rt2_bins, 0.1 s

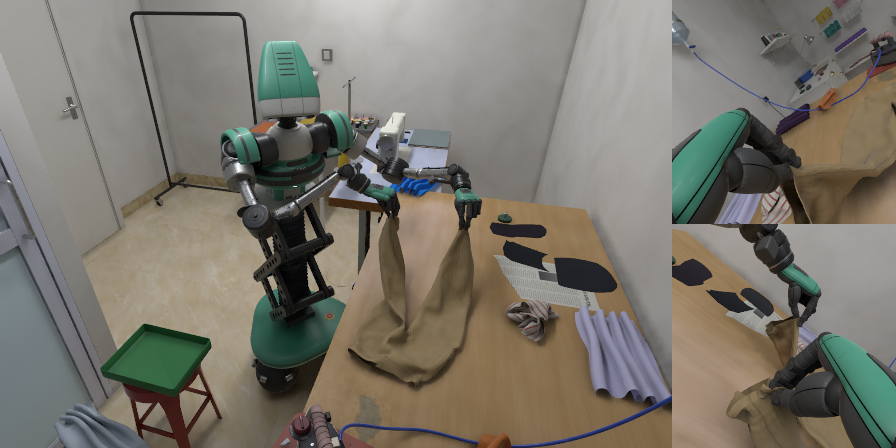R 463 163 1023, 23 22 -95, 69 65 32, 0, tips 14 40 126, 23 51 126, 7 52 127, -10 43 56, -22 42 51. L 659 312 1019, 45 -31 -84, -70 47 -55, 0, tips 15 -42 125, 26 -48 125, 6 -49 126, -11 -43 56, -22 -41 51. Base. Camera 1410 -700 1731, -72 48 -51, 56 83 -1

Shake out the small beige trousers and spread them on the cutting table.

0 123 134 122 127 129 130 255 128 128 128 128 128 128 128 128 128 128 128 128 128 128 128 123 134 122 129 129 128 255 128 128 128 128 128 128 128 128 128 128 128 128 128 128 128 128 128 128
